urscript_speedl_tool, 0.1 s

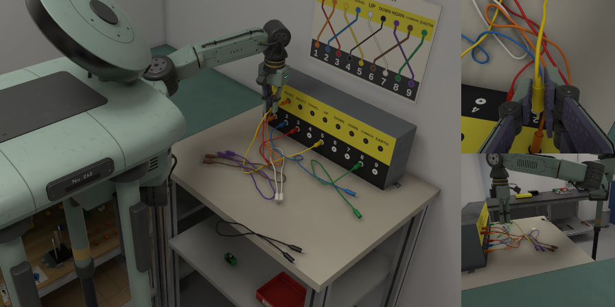R 158 839 1457, 2 100 3, -81 0 58, 11. Base. Camera 997, 2 58 82, 100 -3 0

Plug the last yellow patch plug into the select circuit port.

speedl(in_tool([-0.131, -0.103, 0.031, 0.00, -0.03, 0.51]), a=5)
rq_move(255)
set_base([0.000, 0.000, 0.00])
